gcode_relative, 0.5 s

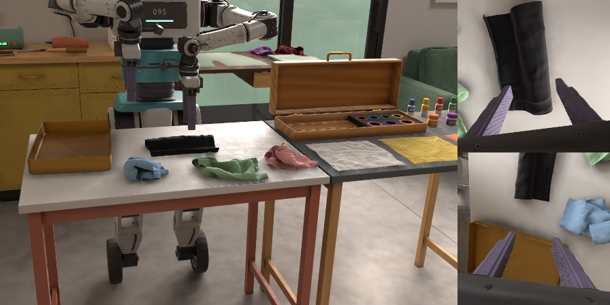R 517 -150 227, -26 0 -97, 97 -2 -26, 65. L 420 55 86, 0 1 -100, -100 1 0, 77. Base. Camera 2111 -300 618, -90 27 -35, 27 96 3

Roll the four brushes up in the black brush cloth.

T2 G91 G1 X-5.4 Y-9.9 Z-41.8 A-0.3 B0.3 C-0.5 S77.4
